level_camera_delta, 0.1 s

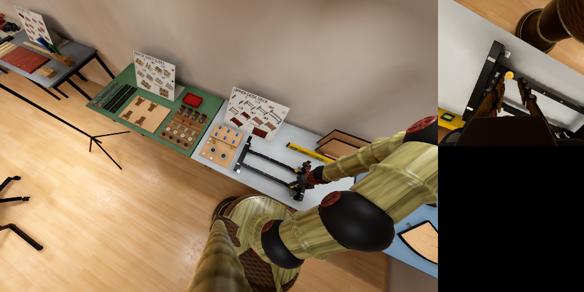R 478 943 150, 1 100 0, -100 1 -6, 32. Base. Camera 1058, 0 92 40, 100 0 0

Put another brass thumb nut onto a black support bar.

R498498500500497500500 B500500500
